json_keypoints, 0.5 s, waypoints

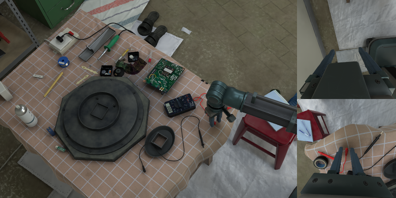R 686 -18 26, -1 1 -100, 31 95 1, 24. L 383 532 25, 0 0 -100, 0 -100 0, 80. Camera 347 537 1384, 40 -30 -86, -76 -64 -13
{"right": {"points": [686.9, -18.7, 145.9, 678.8, -38.7, 25.8, 692.3, 3.4, 26.0]}, "left": {"points": [383.6, 532.2, 145.3, 383.4, 482.0, 25.4, 383.4, 582.0, 25.2]}}

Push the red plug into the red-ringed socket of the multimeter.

{"right": {"points": [686.8, -19.3, 146.4, 682.4, -27.8, 26.4, 688.6, -8.7, 26.5]}, "left": {"points": [383.8, 531.9, 145.5, 383.7, 481.8, 25.5, 383.7, 581.8, 25.4]}}
